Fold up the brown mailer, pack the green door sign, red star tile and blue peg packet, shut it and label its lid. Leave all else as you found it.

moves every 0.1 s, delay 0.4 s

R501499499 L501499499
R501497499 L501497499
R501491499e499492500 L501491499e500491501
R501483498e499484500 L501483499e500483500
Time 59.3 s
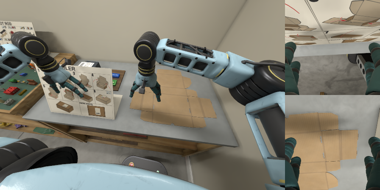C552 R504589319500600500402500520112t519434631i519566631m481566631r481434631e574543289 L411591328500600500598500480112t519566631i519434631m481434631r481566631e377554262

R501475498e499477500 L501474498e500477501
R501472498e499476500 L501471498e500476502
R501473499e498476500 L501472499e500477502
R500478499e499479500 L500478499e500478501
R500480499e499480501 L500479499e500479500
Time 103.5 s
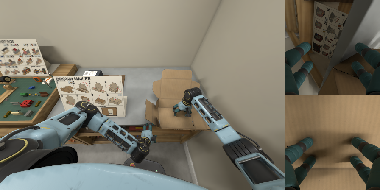C552 R571660332500600500400500505060t519462631i519538631m481539631r481462631e592601259 L516662301535569563476441577070t518543631i519457631m481457631r481543631e434596299

L516485505499501486500r500500501
L515488507499501487500r500499500e497498501
Rm500496501 L511492512r500498500e497495503
Rt499501501 L507496515500501495500r500498500e498494503
L503499516r500498500
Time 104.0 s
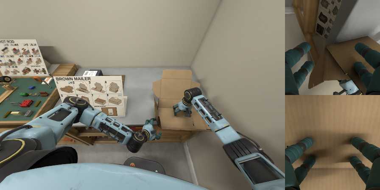C552 R571660332500600500400500505060t519462631i519538631m481538631r481461631e592601259 L522653303554566553469457585070t518543631i519457631m481457631r481547631e426591301

Ri500502501 L502500517499501499500
Rt499501500r500501500 L502500517r500498500
Rr500499500 L502500517499501499500
Rm500497500 L502500512
L502500507m500502500
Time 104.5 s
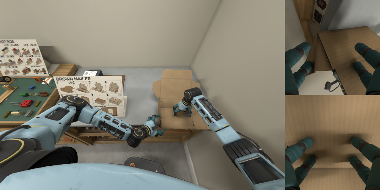C552 R571660332500600500400500505060t519462631i519538631m481538631r481462631e592601259 L527649308562559552465462586070t518543631i519457631m481456631r481545631e425589301

L505497504498502498500
L508493504496504497500m500503500
Ri500503501m500498500r500498500 L512491504494506496500
Rt500502500 L514492504494507498500i500502500m500504500
L515495503494507505500
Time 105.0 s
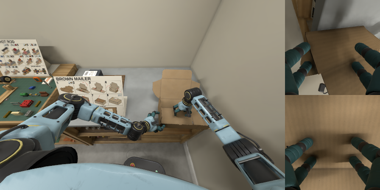C552 R571660332500600500400500505060t518461631i519537631m481538631r481463631e592601259 L527649313564559550466464587071t518543631i519456631m481455631r481543631e424587302

L515499502495506512500i500503500m500505500r500498501
L515502501495505517500
Ri500504501r500498501 L513504500496504518500i500503500m500505500r500496501
Rt500503501 L509504500498503514500r500494501
Ri500505501m500499501 Li500503500
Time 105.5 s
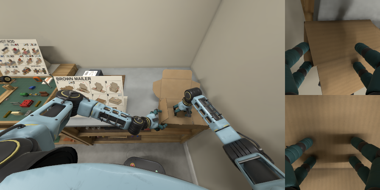C552 R572660332500600500400500505060t518461631i519537631m481537631r481462631e592601259 L531646314569561540472472592072t518543631i519455631m481455631r481545630e425583305

Li500503501r500491502
Rt500503500m500500501 Lr500490502
Ri500505500m500501500 Lr500488502
Lt500499500m500504501r500488501
Li500502500r500487501
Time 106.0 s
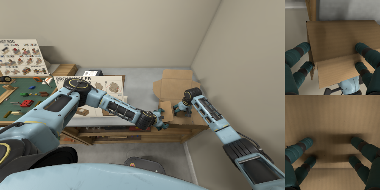C552 R572660333500600500400500505060t519461631i519537631m481537631r481463631e592601259 L534646314557574535481470594071t519544631i519457631m481457631r481548630e435575311

Rr500497500 Lr500486501
R501506497t499497500i500510500m500506500r500491500 Lr500485501
R502495497i500511500m500507500r500490500 Lt500499501r500484501
R503478495t500496501i500511500m500508500r500490500 Lr500483500
R504456491t500497500i500504500r500496499
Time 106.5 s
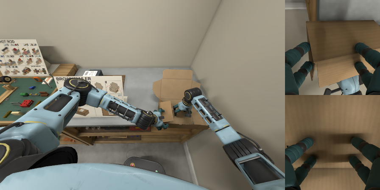C552 R572660333500600501400500504060t519462631i519538631m481537631r481463631e592601259 L534646314556575535481470594071t519543631i519457631m481457631r481548631e435574312

R504439485501499500500t501498500i500497500m500501500r500501500 Lt500498500i500504500r500493500
R504430482501496499500i500495500m500499500r500503500 L500504497t500494499i500509499m500509499r500492500
R504431486502489497500r500503500e527475502
R503440493504479494500e528467507 Lt500494499i500509499m500509499r500490500
R502452500506470492500e527462508 Li500508500
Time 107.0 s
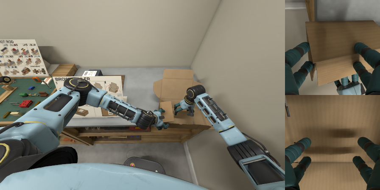C552 R572650329500600500400500504074t518458632i519548631m481545631r481453631e594600256 L534646314557575535482470594070t519542632i519457631m481457631r481545631e434574310

R501462504507466491500e520468506 Lt499497500i500505500m500505500r500492500
R501469507508465491500 Lt499499500i500503500m500503500r500494500
R500474509509465491500 Li500501500m500501500r500495500
R500477509509466490500 Lt500501500i500500501r500496500
R500478510509466490500 Li500499500m500500501
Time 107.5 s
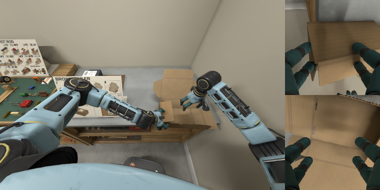C552 R573623326507599509403509477070t519457631i519544631m481544631r481456631e605589257 L534646313556575535482470594061t519538631i519461631m481461631r481547631e435574311

R500479510509466490500 Lm500499500r500497501
R500479511509465491500 Lt500501500i500499500
R501479512509465491500 Lt500499500i500502500m500502500r500494501
R501480515509466490500 Lt500503500i500499500m500499500
R502481523509467491500 Li500498500m500498500
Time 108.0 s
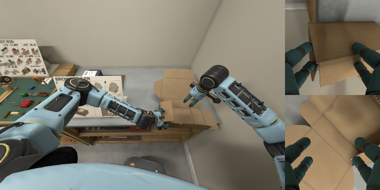C552 R574612331512595527431528433070t519457631i519543631m481544631r481456631e611580257 L534646313556575535482470594063t519539631i519460631m481461631r481548630e435574311

R503483536508469491500 Lt500499500i500501500m500502500r500495500
R505488551507476493500 Lt500502500i500497500m500497500
R505495564504486496500
R506500571 Lr500494501
R506503574 Lr500493501
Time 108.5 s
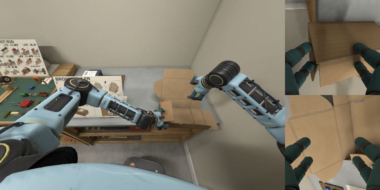C552 R574603339506589545479545413070t519457631i519543631m481544631r481456631e614575255 L534646314556575535482470594066t519541631i519460631m481460631r481547631e435574311

R505509572502500500500 Lr500492501
R504520568 Lr500491501
R503534549
R502547516 Lr500490501
R499541487
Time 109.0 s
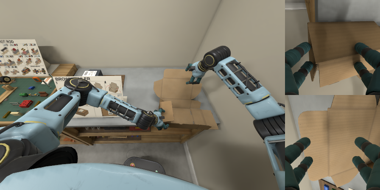C552 R577601369501588548496548412070t519457631i519543631m481543631r481456631e604572270 L534646313556575535482470594070t519543631i519457631m481457631r481547630e435574310

R495518469 L500503497498501501500r500490501
R492494462 Lr500489501
R489483460t500504500i500496500m500495500r500508501
R489478461t500509500i500488500m500487500r500515501 Lm500502500r500489501
R489477461t500512499i500480498m500481498r500520499
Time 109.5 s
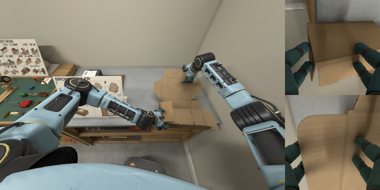C552 R578616381502587550496550413071t519455631i519543631m481543631r481454631e591572279 L534646313557575535482470594070t519543631i519457631m481456631r481545631e435574310

R489479460t500506499i500489499m500490499r500511499 Li500501500r500489501
R489481458t500494500i500510500m500510500r500491500 Lm500503500
R489483457
R489486456 Lr500488500
R489488456t500497500r500495500
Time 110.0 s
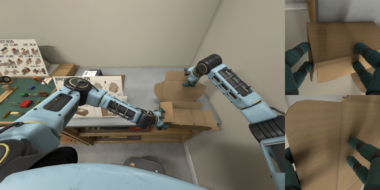C552 R573607364502586551496551414048t519465631i519530631m481530631r481468631e603576269 L534646313557575534483471594071t519543631i519456631m481456631r481544631e435574311

R489491455 Lm500503501
R490494461 Li500502500
R494497476
Lm500504500
R499500498
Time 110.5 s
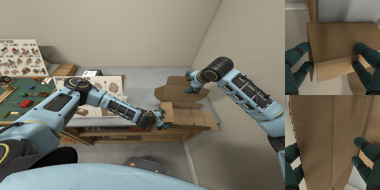C552 R569601345502586551496551414069t519457631i519542631m481542631r481457631e611575260 L534646313557575534483471594071t519543631i519456631m481456631r481544632e435574311

Lr500488499
hold
Lr500489499
hold
R499500499
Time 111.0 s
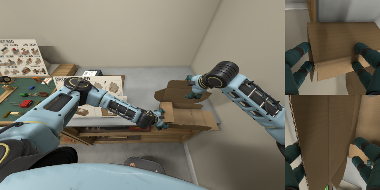C552 R567600337502587550496550414069t519457631i519543631m481543631r481456631e614575255 L534646313557575533483471594070t519543631i519457631m481457631r481543632e435574311

Lr500492500
hold
R500500499r500501500 Lr500493500
hold
Lr500494500
hold
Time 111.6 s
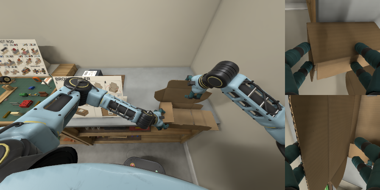C552 R566600337502587550496550413069t519457631i519543631m481543631r481456631e614575256 L534646313557575533483471594070t519543631i519457631m481457631r481541631e435574311

L500503498498501505500r500495500
Rr500501499 L500503498497501511500
L500504499496502515500i500500501
L500504499495503517500i500499500r500495501e528477507
L500504499494503517500r500496501e527477506
L499503499493503517500m500501500
R499499496500501500500r500500501 L499502500493504516500
R499499493 L499502500492504516500r500497500
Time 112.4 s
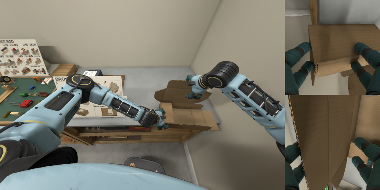C552 R567600337502587550496550413069t519457631i519543631m481543631r481457631e614575255 L534647313549581531487471595069t519543631i519458631m481458631r481541631e439570312

R498500491500502500500 L499503501491504515500m500499500
R499500491500502500500 L499503502490503515500r500498501
R499500492500502500500 L499503502489503514500t500500501r500498501
R499499492500502500500 L499503502489503514500m500499500r500499501
R498499494 L499505502490503513500
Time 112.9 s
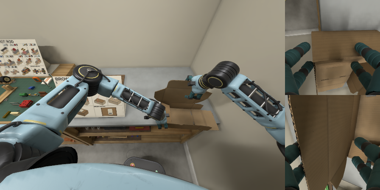C552 R566599336502587550495550413069t519457631i519543631m481543631r481457631e614575255 L534647313530593522498478597070t519543631i519457631m481459631r481541631e450562314

L499508501491503512500r500501500
L498510501493502510500t499501500
L498512500494501508500
Lr500502500
hold
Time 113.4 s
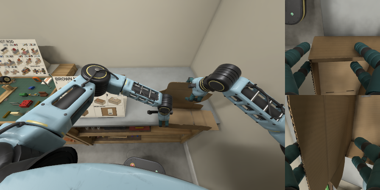C552 R566599333504587550493550414070t519457631i519543631m481543631r481457631e615575254 L533648314510599507505492600070t519543631i519457631m481457631r481540632e458561313

hold
L499503499r500502500
Lm500502500
Lt500499499
R499500501 Lr500502500
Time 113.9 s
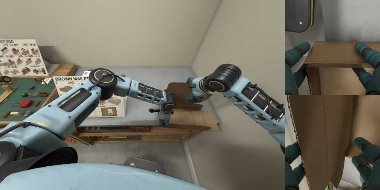C552 R566599333504587550492550414070t519457631i519543631m481543631r481457631e615575253 L533651315501600500507500600071t519544631i519457631m481456631r481542631e463564311

R500501509
R501501519500500499500 Lr500502500
R501493521 Lm500502500r500502500
R500483517 Lt499500501
R500473510 Lr500502500
R499469506 Lt499499501
R500468504 Lm500502500r500503500
